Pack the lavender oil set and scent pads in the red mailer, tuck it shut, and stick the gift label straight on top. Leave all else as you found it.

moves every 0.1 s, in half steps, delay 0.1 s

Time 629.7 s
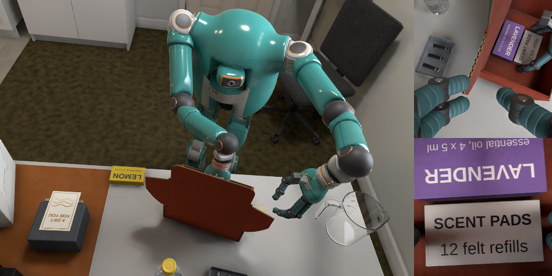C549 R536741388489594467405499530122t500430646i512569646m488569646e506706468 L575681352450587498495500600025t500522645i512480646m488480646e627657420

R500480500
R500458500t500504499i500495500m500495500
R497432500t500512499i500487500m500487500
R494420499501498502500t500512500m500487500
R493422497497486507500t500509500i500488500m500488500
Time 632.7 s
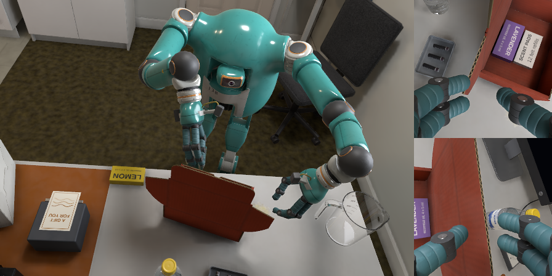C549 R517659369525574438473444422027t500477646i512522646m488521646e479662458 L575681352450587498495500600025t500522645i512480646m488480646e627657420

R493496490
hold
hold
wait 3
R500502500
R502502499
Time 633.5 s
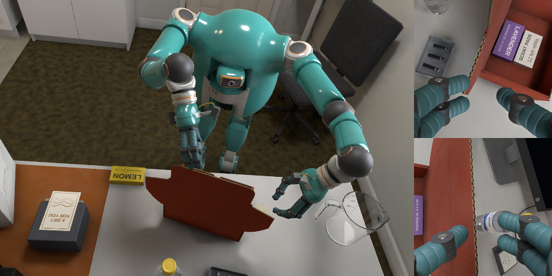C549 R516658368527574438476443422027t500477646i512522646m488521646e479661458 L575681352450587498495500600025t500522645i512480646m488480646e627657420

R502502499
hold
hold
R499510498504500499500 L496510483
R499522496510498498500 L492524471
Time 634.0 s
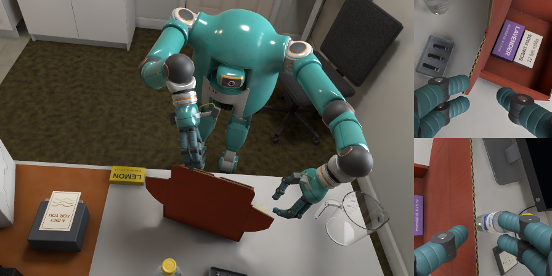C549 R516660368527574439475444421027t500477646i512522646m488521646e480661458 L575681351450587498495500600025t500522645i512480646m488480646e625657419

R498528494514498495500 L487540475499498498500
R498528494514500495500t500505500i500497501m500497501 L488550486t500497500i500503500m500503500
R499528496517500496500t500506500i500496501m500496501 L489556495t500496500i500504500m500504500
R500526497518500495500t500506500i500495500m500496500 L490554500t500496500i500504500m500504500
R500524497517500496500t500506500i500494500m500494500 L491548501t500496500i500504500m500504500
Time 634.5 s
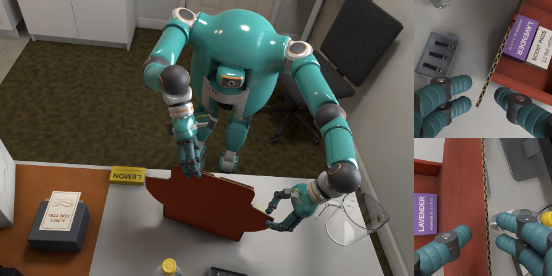C549 R516667366531581451474457413019t500482646i512519647m488518647e484658457 L572694348451587497495501600018t500518645i512483646m488483646e622662419

R499522498512500496500t500506500i500494500m500494500 L492540503t500496500i500504500m500504500
R499510498t500506500i500494500m500495500 L495522503t500496500i500504500m500504500
R499504498t500506500i500494500m500494500 L498508501t500496500i500504500m500504500
R500500500500500500500t500506500i500494500m500494500 Lt500496500i500504500m500504500
Rt500506500i500494500m500494500 Lt500496500i500504500m500505500
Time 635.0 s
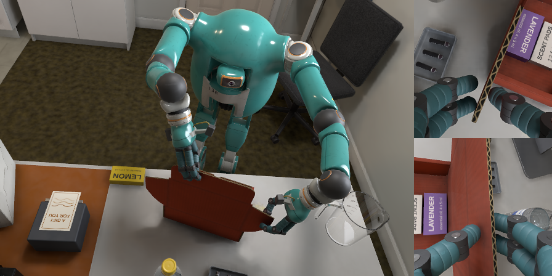C549 R516670366532583455473462411003t500490646i512512647m488510647e486657457 L571700348451587497494501600007t500512645i512488646m488488647e623666419

Rt500500499i500499499m500494499 Lt500496500i500504500m500505500
Rt500506497i500493497m500496498 Lt500501500i500504500m500499500
Rt500514492i500487494m500491495 Lt500501500i500504500m500499499
R502504506492500503500t500523487i500481491m500486492 Lt500499500i500502500m500502499
R504508512485500506500t500523487i500480491m500485492 Lt500490496i500505497m500509497
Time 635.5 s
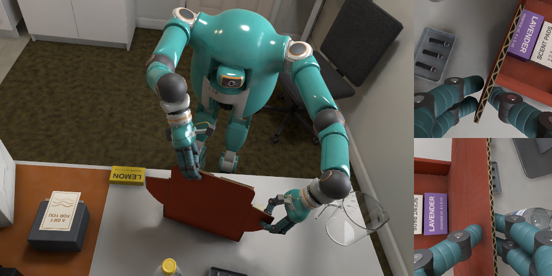C549 R516671367531583453474460412000t500493645i512510647m488507646e484659457 L571700348451587497495501600004t500512646i512494646m488488647e623666419

R504510517476500507500 Lt500482491i500510494m500515494
R504514517471500508500t500521488i500480490m500484492e453572516 Lt500477487i500515492m500520491
R505516518468500510500 Lt500479488i500513494
R505518518469500512500 Li500512494
R505520518469500512500 L500498497
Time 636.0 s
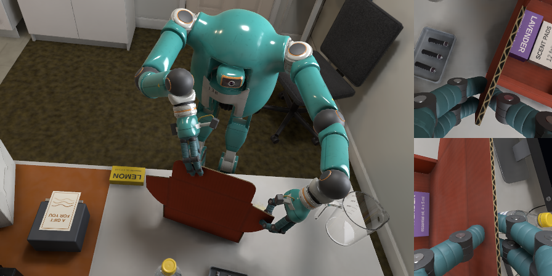C549 R518672371525569433477436426000t500494644i512511647m488507646e474676461 L571700348451587497495501600000t500509644i512497644m488490646e623667419

R505522518469500512500
R504524519469500512500t500519490i500477489
R504526519468500510500
R504528517469500512500
R503530515469500512500
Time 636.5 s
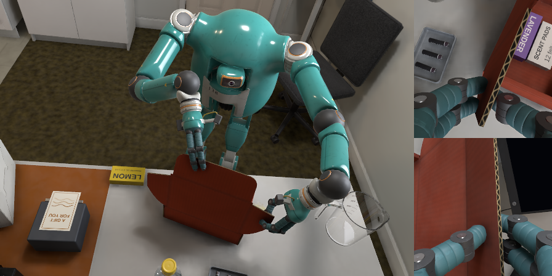C549 R519674377519548414484415449000t500495644i512513647m488508646e467691468 L571700348451587497495501600000t500509644i512497644m488490646e623667419

R502532513469500512500
R502534513469500512500
R501536512469500512500
R501538512468500510500
R501538509468500510500
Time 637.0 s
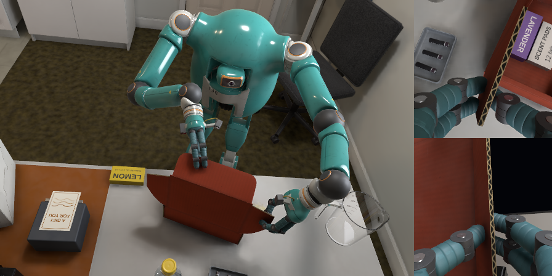C549 R521680380516521404493403478000t500495645i512510647m488508646e464707478 L571700348451587497495501600000t500509644i512497644m488491646e623667419

R499538506469500512500
R500540503469500512500
R497544500468500510500 Li500510495m500519491
R497550495468500510500i500481491m500482491e526560550
R495554489468502510500e536558548
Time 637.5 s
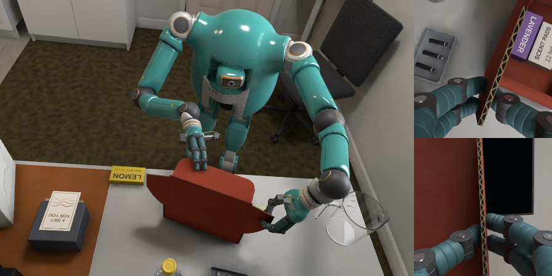C549 R521688381515493401502400508000t500494645i512508646m488509646e468722490 L571700348451587497495501600000t500509644i512497644m488491646e623666419

R495548486474500508500e542550539
R496540488483500507500t500520488i500484492m500480491e540538528
R497520495498500501500
R498504501512500496500
R499492506523500494500
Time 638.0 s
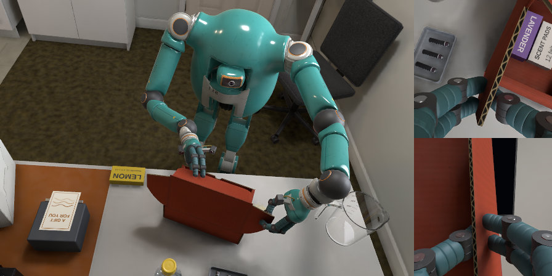C549 R520692380515481403506402520000t500493646i512507646m488510646e473728494 L571700348451587497495501600000t500509644i512497644m488490646e623666419

R500484507529500492500
R500478507532500490500
R501474504532500490500
R500472503532500490500
R498470501530500491500t500517491i500489495m500486494
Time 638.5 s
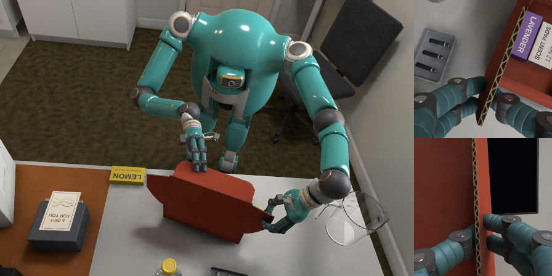C549 R521686381515506401498400493000t500493646i512507646m488508646e465716485 L571700348451587497495501600000t500509644i512497644m488491646e623666419

R499474498524500493500t500506497i500496498m500495498
R499480498518500495500t500499500i500501500m500501500
R499490498t500498500i500501500m500503500
Rt500497500i500502500m500504500
Rt500496500i500503500m500504500
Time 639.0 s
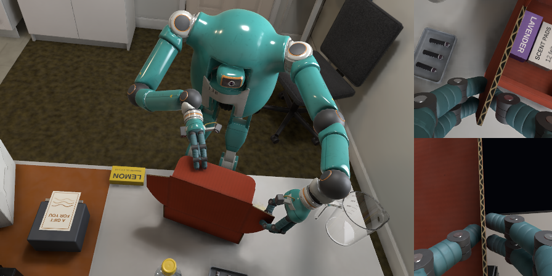C549 R521682381515519403494402480003t500491646i512510647m488511646e464709480 L571700348451587497495501600000t500509644i512497644m488491646e623666419

Rt500488500i500511499m500511500
Ri500512499m500508500
Ri500512499
hold
Ri500500501
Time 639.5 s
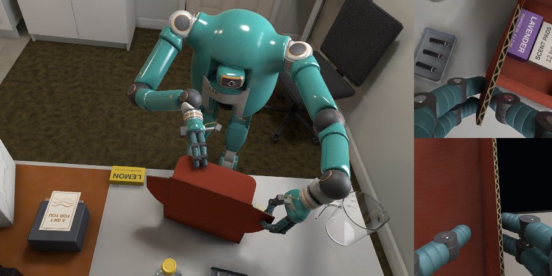C549 R521682381515519403494402480026t500479646i512524646m488520646e464709480 L571700348451587497495501600000t500509644i512496645m488491646e623666419

Ri500496501 Lt500480489m500520490
hold
R492498510i500497500e485494506
R478492525e472494515
R465484534505500497500
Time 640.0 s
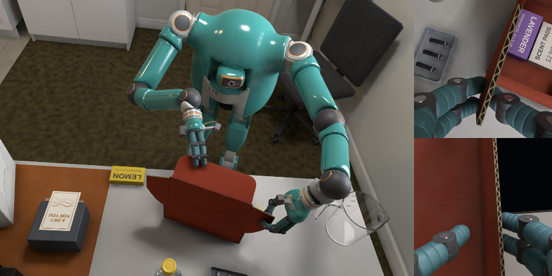C549 R519681383515519403494402480025t500479646i512522647m488520646e461708481 L571700348451587497495501600000t500509644i512496645m488491646e623666419

R459478536511500492500i500498499
R461474528517502486500
R467476519523502481500
R468478510528502478500
R467480506530504476500
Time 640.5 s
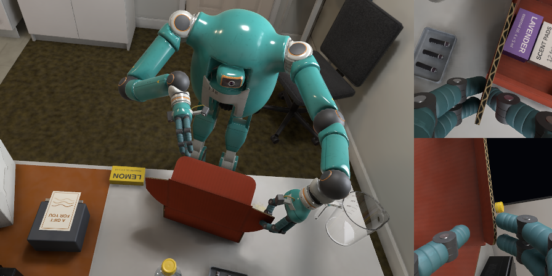C549 R509675390518533407481409464024t500479646i512520646m488520646e454702482 L571700348451587497495501600000t500509644i512496645m488491646e623666419

R466486500530504476500i500501500
R462494495530504476500
R461500490527504476500
R462502488527504476500
R464504484530504476500
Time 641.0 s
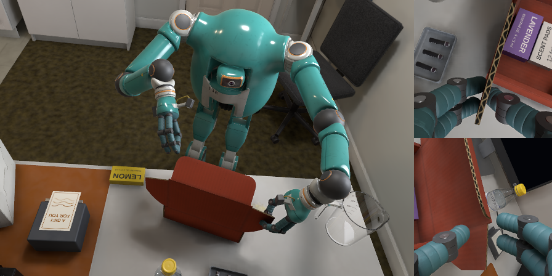C549 R499674389524552418461428442025t500479646i512521646m488520646e453695479 L571700348451587497495501600000t500509644i512496645m488491646e623666419

R466506480530504476500
R471508476527502476500
R472512474527502476500
R473514472528504478500
R476516473528504478500
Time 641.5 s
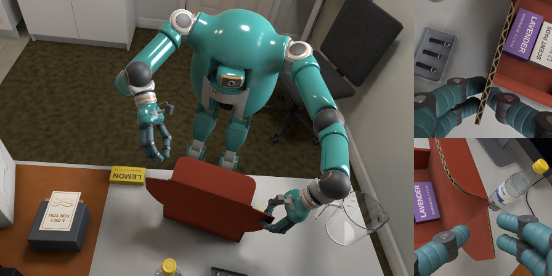C549 R491677383536566434446457428025t500479646i512521646m488520646e455688474 L571700348451587497495501600000t500509644i512496645m488491646e623666419

R479520473528504478500
R480524475530504476500
R483526480528504478500
R487528485525504480500
R490536490518504485500
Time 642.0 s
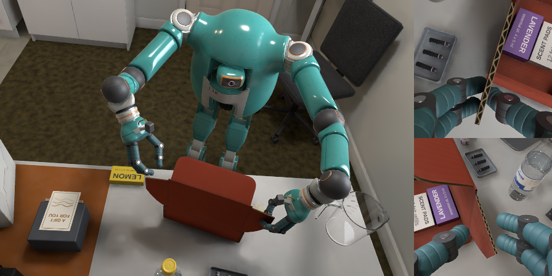C549 R487684377549572451438490422025t500479646i512521646m488520646e460681468 L571700348451587497495501600000t500509644i512496645m488491646e623666419

R497546495510502490500t500502499
R499552498t500506499i500496500m500496500
R500554500m500499500
R500550500i500496500m500501500
R500544500t500504500i500496500
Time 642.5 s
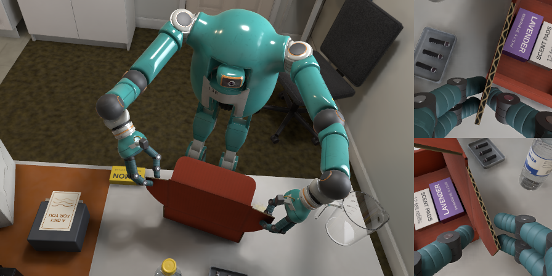C549 R486697377552572454437496422017t500484645i512517646m488519646e461687470 L571700348451587497495501600000t500509644i512496645m488491646e623666419

R500530500i500496500
Rt500504500i500496500
Rt500504500i500496500
Rt500504500i500496500
Rt500504500i500495500
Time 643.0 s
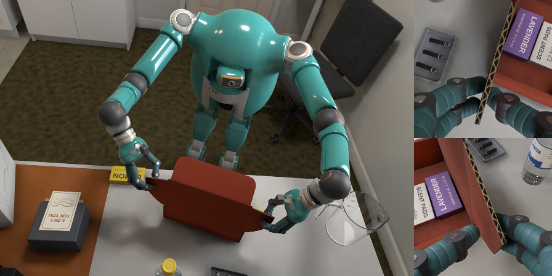C549 R486701377551572454437496422010t500489645i512513647m488521646e461689471 L571700348451587497495501600000t500509644i512496645m488491646e623666419

Rt500504500i500501500
Rt500504500
Rt500501499i500497499m500498500
Rt500508496i500490497m500492498
Rt500515491i500483493m500485495
Rt500518489i500482492m500483494
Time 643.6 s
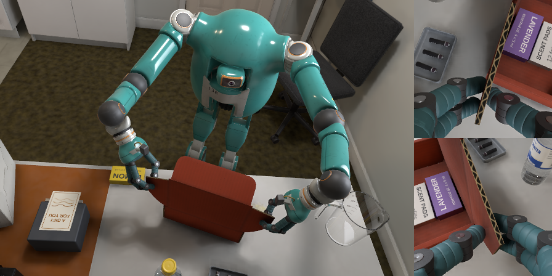C549 R486701377551572454437496422001t500495644i512510646m488517646e461689471 L571700348451587497495501600000t500509644i512496645m488491646e623666419

Rt500517490m500488495
R501502504500506500500t500517490i500483492m500488495 L501502502500494503500
R503504508500516500500 L503504505499486506500
R505504511500524500500 L507504510497476507500
R508504514499530498500 L506504513497468507500
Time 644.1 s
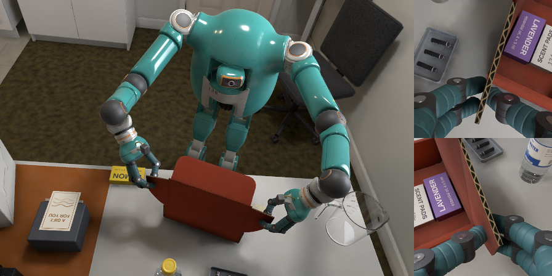C549 R487701378548572450431496428000t500496643i512508646m488515645e460693473 L571700349449586493488501599000t500509644i512496645m488491646e630670421

R508504514499532498500 L506504513499466508500e565526520
R508504514499534498500 L506504513499466508500
R510504515500534500500 L505504514497466510500t500480490m500521489
R512506516500536500500 L503502515497468510500
R514506517499536498500 L501502519497472507500
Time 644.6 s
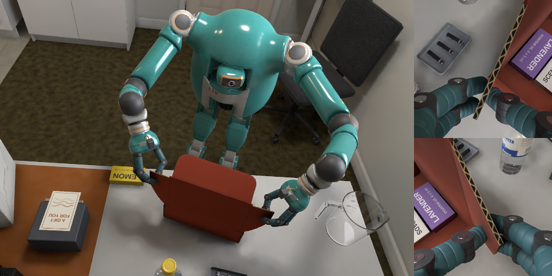C549 R489701381531571437413495451000t500496643i512508646m488516645e460702478 L571701352447581474460503591000t500509645i512497645m488490646e644676426

R517506517499536498500e508524511 L501504522499474506500i500509496
R522506517499536498500 L497504524499476506500
R523506515499538498500 L495502523498478504500
R525506512499538498500 L492502523500484503500
R529504509500536497500 L486502522500490503500t500484492i500508496m500517492
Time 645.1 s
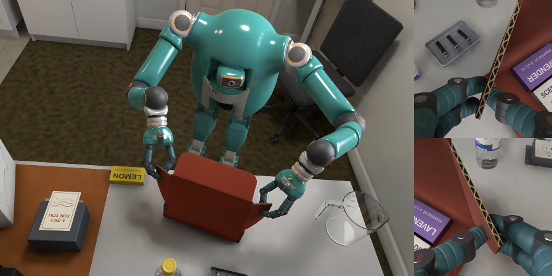C549 R493702386509570429402496483000t500497643i512508646m488516645e464708479 L571701358451578462441503581000t500509645i512496645m488491646e651678430

R532504507500536497500 L483500522501500502500t500494497i500504498m500506497
R532504504500536497500 L482500523502510499500t500501500i500501500m500498501
R534504500499536498500 L480500527502516499500t500502500i500500499m500496501
R535504497499536498500 L477500533502516499500t500501500i500503499m500497501
R534502493500536497500 L475502534502516499500t500501499i500503498m500497500
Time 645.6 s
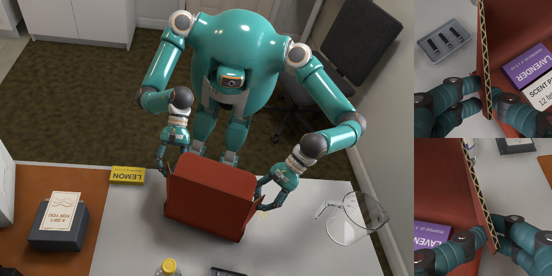C549 R500702387486569429401498517000t500497643i512509646m488514645e476709474 L567701365450578464444502583004t500511645i512490647m488490646e652679430

R533502491500534497500e548482471 L475502534500518497500t500502499i500502498m500496500
R529502489499528498500t500516491i500481491m500489496 L478502528502516496500t500511499i500491498m500488500
R523500491499522498500 L481502518503512498500t500519499i500484498m500482501
R514500495502512499500i500479490m500492497 L485502510502510499500t500520499i500484498m500485501
Lt500509500i500487499
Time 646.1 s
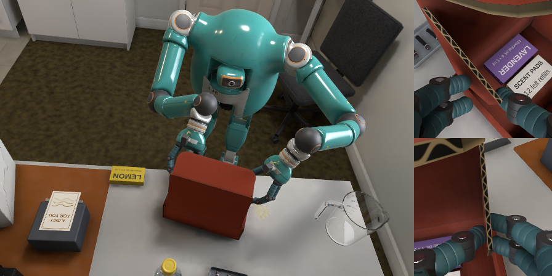C549 R506702386469569434410500543000t500496643i512511646m488512644e485705469 L562701371448580471454502589034t500527645i512475646m488477646e650679429

Lt500501500i500492499
R504502499500498500500 Lt500497501
Li500499500
Li500503501
Lt500499500i500505501
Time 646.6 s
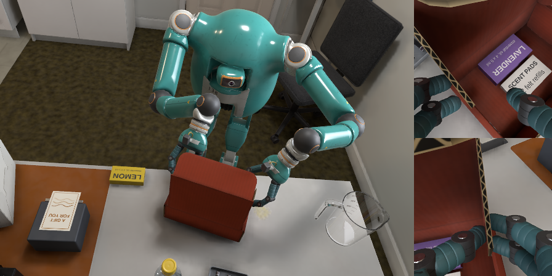C549 R506702386469569435410500543000t500496643i512510646m488512644e486705469 L562701372447580471455502589047t500531646i512463645m488471647e650679429

Li500506501
R505508504495498503500 L501506504498500501500i500507501
R505514511489498505500 L504512512497500502500i500508501
R508520519483496510500 L507518520494500502500i500508500
R511526522476494512500 L507522524491500501500i500508500
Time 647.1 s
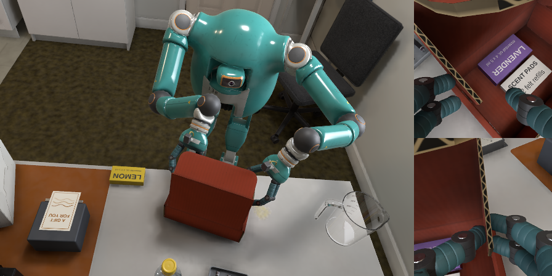C549 R507703387467564430410501543000t500497643i512510646m488512644e484710472 L563703373447579469455504589044t500530646i512467647m488471647e653680431

R510530525473494514500 L507526524490500502500
R509532523473494514500e472542544 L506526523491500504500i500507499
R508534521474494516500e470536544 L507528520491500504500
R507534520474494516500e471534545 L508528519491500504500i500506499e528508522
R505536518474492516500 L507530517490498502500
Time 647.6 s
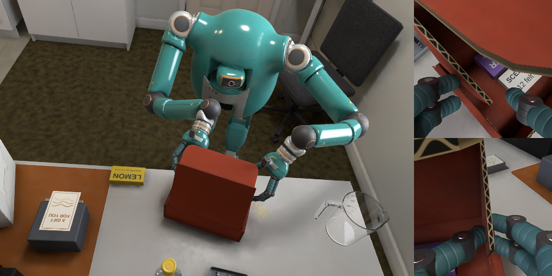C549 R508710394464540416408500540000t500497643i512511646m488512644e477721484 L565709379445574462454511588042t500530646i512471647m488471647e661684437

R504536517477492516500 L508528514490498502500t500499500i500505499
R502532513482492515500 L507524510492498503500i500505499
R503526508485492513500e488520535 L503518505495498503500
R503518505e496514522 L501510502i500503499
Ri500478490m500493498e500506507
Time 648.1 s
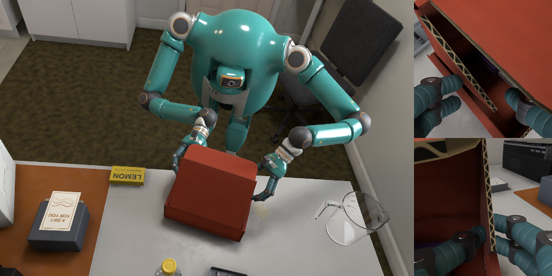C549 R509716397465519408406496535000t500496643i512511646m488512644e472727494 L566715382444570456452516586040t500530646i512474646m488471647e665687442

hold
Li500501500
L501500502t500496500m500504500
L514496502t500495500i500499501m500505500
L532492507t500495500m500505500
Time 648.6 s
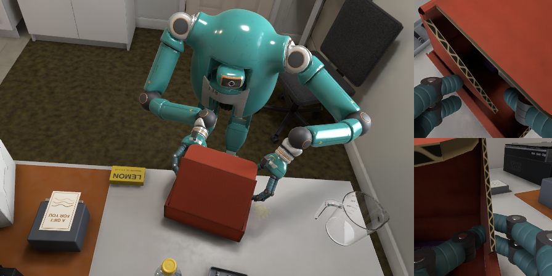C549 R509716398465518408406496535000t500496643i512511646m488512645e472727494 L567715382443570456452516586036t500527646i512473647m488474647e666686442

L547482525504500499500t500495500m500505500
L556472544508500501500t500495500m500505500
L548454540514498502500t500495500m500505500
L535438522520498503500t500495500m500505500
L515422494522498504500t500495500m500505500
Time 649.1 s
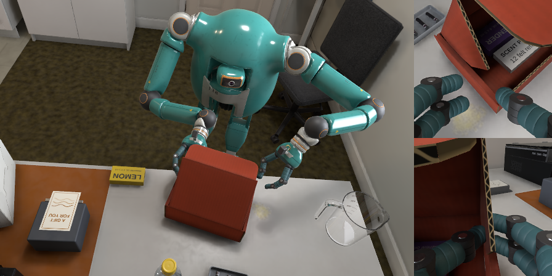C549 R509716398466518408406496534000t500496643i512510646m488512645e472727494 L579705391443573462450507587025t500519646i512473647m488481647e676674450

L498414472523498505500t500495500m500505500
L473418458523498505500t500495500m500505500
L451432451523498505500t500495500m500505500
L431452451525498504500t500495500m500505500
L418472457524498503500t500495500m500505500
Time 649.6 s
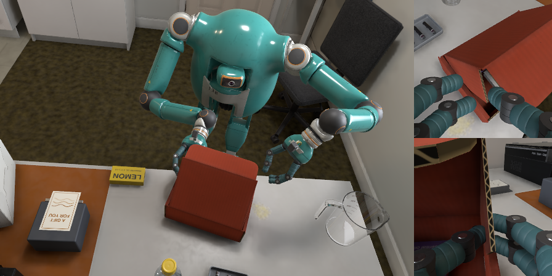C549 R509716398465519408406496534000t500496643i512510646m488512645e472727494 L571686380440576477449485585014t500512646i512473647m488488647e661671434

L409494464522496504500t500495500m500505500
L406512474522496507500t500495500m500506500
L407528482523496505500t500498500i500501500m500503500
Rt500513493i500482492m500495498 L410536490522496504500t500495498i500506499m500504498
Rt500505497i500493497m500498499 L417544497515498504500t500499500i500503500m500503500
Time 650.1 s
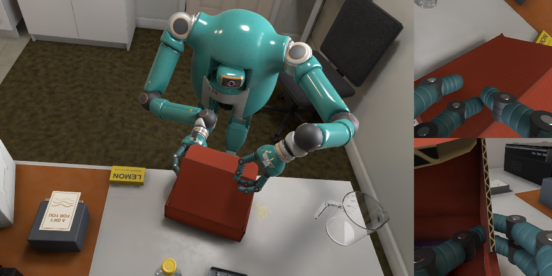C549 R509716398465519408406496535000t500496643i512510646m488512645e472727494 L546690374437577493448465578005t500506645i512474647m488494647e635674422

Rt500499500i500501500m500501500 L429546504510498503500t500499500i500505500m500502500
Rt500498500i500502500m500502500 L451540510506498501500i500505500
Rt500497500i500503500m500503500 L472530512i500505500
R501502502501500502500t500496500i500503500m500504500 L490518510i500505500
R503498508t500491501i500505500m500506501 Li500505500
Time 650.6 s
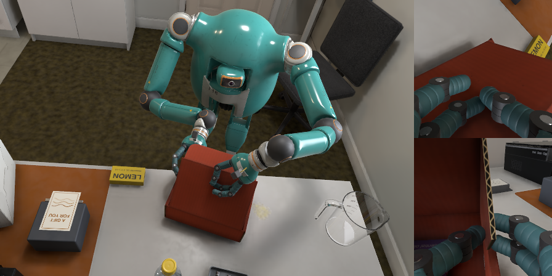C549 R509717398465519408406495534005t500492644i512514646m488515645e472727494 L534698376436577496447460575000t500506646i512481647m488495647e627679421

R507494520t500491501i500504500m500504501 Li500505500
R513492535t500493501i500502500m500501501 Li500505500
R520482557501496504500t500496501m500498501e495508518 Li500505500
R523470574503490508500e485506518 Li500505500
R523452574505484511500m500499500e480498509 Li500505500
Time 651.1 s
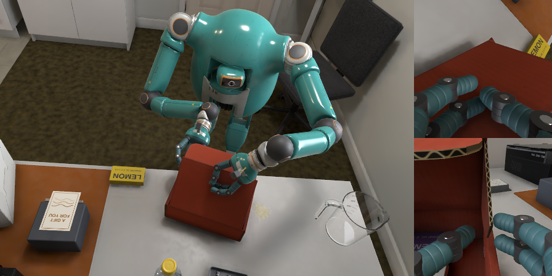C549 R513712410468519407405492531017t500483645i512517646m488517647e471729497 L534699377436577496447460575000t500506646i512488647m488496647e627679421

R523438564506480513500t500499500e483488493 Li500505500
R529422541508478514500e493472469 Li500506500
R534420517508478514500e508464448 Lt500496498i500503498m500504498
R547424494506480513500e524458434 Lt500487493i500509495m500510495
R559438476506482513500e538456429 Lt500481489i500513493m500515492
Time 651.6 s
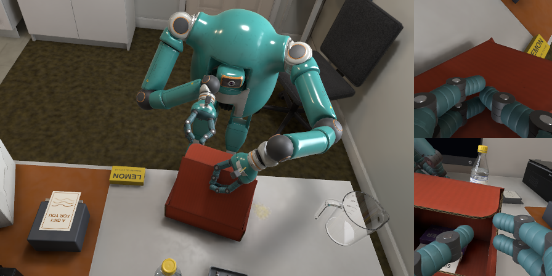C549 R522693419485522404403479511018t500482645i512517646m488517646e471722488 L534699377436577496447460575000t500504645i512495645m488496646e628679421

R570454460505484511500e545458436 Lt500484492i500510495m500513494
R573478451504486509500e546468451 Lt500492496i500504498m500508497
R563494453502490506500e539478465 Lt500499500i500499501m500502500
R548504464502492503500e528486478 Lt500501500i500498501m500501500
R525504480
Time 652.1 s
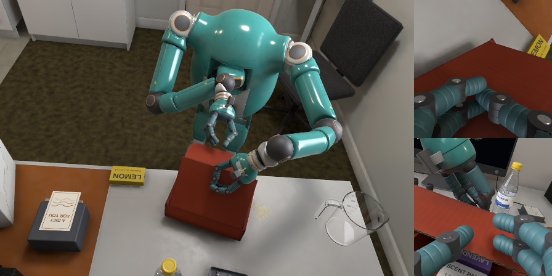C549 R539687408494525403404472499018t500482645i512517646m488517646e482714476 L534699377436577496447460575000t500503645i512494646m488496646e627679421

Lm500501499
R500500500 Lt500499499
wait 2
R501508502
R502518503 L501502502
R502530506 L502506506
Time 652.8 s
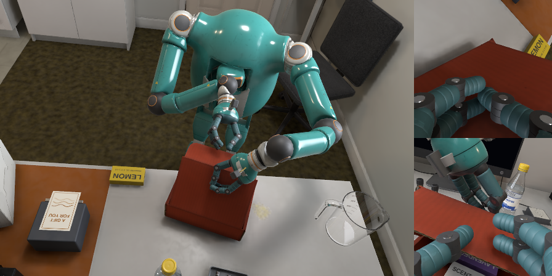C549 R541689407495525403404472498018t500482645i512517646m488517646e483715476 L534699377436577496447460575000t500504644i512494646m488496646e628679421

R503540508 L503508508m500501500
R503544505497500500500e489520522 L504510509501502502500
R503548500496500501500e486518522 L504510509500502503500
R500550497491500501500e484520526 L504512512497504502500t500499500
R498554494488500501500e485524530 L505512514494506502500
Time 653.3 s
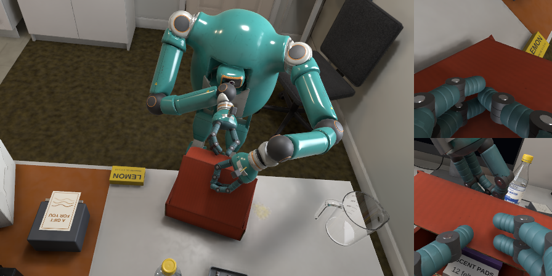C549 R541699408494522403404472499018t500482645i512517646m488517646e480721482 L535701379435576496449460576000t500504644i512494646m488496646e630681422

R496552491488500501500m500500501e485522530 L506514515491510501500
R495550489488500501500m500500501e485520528 L504516517491512501500
R496542488488500501500e488514521 L506516515491510501500
R498534490490500500500e492510516 L504514512493508500500
R499516491m500502501 L503508508496506501500
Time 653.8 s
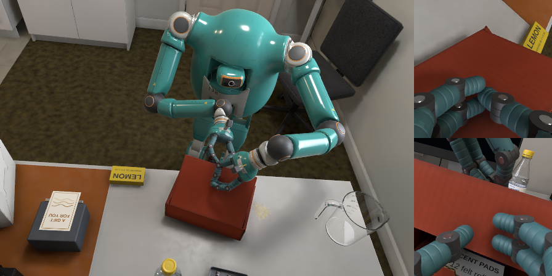C549 R541712406494511401404471503017t500482645i512517646m488515646e477725489 L536704383434575496456466583000t500504644i512494646m488496647e634684424

R499506496 Li500501500
L500502500
Rm500503501
R499500498
R500506500498500501500 L502504503497502500500
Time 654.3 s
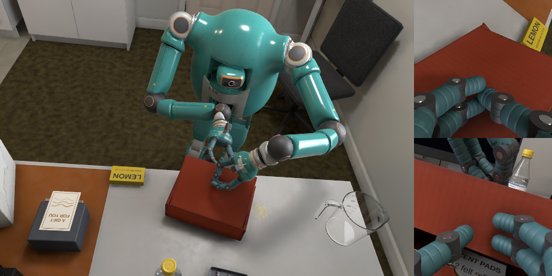C549 R541714406494510401404471503017t500482645i512517646m488516646e477726489 L536705383433575496458467584000t500504644i512494646m488496646e634685424

R501514502m500504501 L503510508496506501500
R503520505497500500500 L504516509494508502500e513504505
R505522507m500504502 L505518511491510501500
R505522507498500501500m500504502 L506520513490510500500
R502520506498498501500 L506522513491510501500
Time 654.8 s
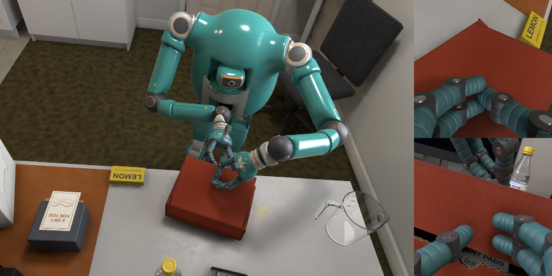C549 R541719407493508401404471504018t500482645i512517646m488517647e477728492 L537708386432574496464472589000t500504645i512494646m488496646e637686426

R497508520498496504500 L505522511491510501500
R488498535500494510500e469498512 L505522511491512501500
R463490548500492517500m500502500e436486521 L505526511488514501500
R435486553502488520500m500499499e405474535 L505530511486516500500
R412486545503484522500m500498499e382454544 L504532512484516502500
